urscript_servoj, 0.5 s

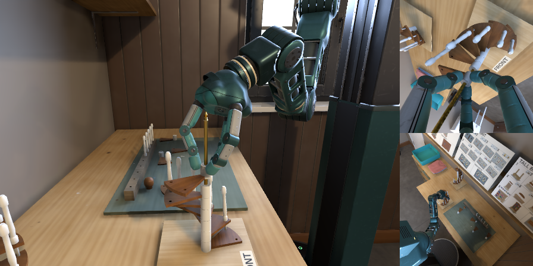R joints -56 28 99 -35 -77 -118, 451 432 181, 29 42 -86, -96 14 -26, 15, tips 0 -15 153, 13 8 152, -14 8 153. Torso joints 721. Base. Camera 473 779 337, -3 -96 -28, -100 3 -1
servoj([-0.9708, 0.4857, 1.7366, -0.6156, -1.3422, -2.0533])
rq_move(229)
set_thumb([0.000, -0.015, 0.153])
set_index([0.013, 0.008, 0.152])
set_middle([-0.014, 0.008, 0.153])
set_torso([0.721])
set_base([0.000, 0.000, 0.0000])

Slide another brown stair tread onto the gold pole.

servoj([-0.9726, 0.4697, 1.7048, -0.6243, -1.3051, -2.0238])
rq_move(255)
set_thumb([0.000, -0.013, 0.152])
set_index([0.009, 0.006, 0.150])
set_middle([-0.006, 0.005, 0.149])
set_base([0.000, 0.000, 0.0002])
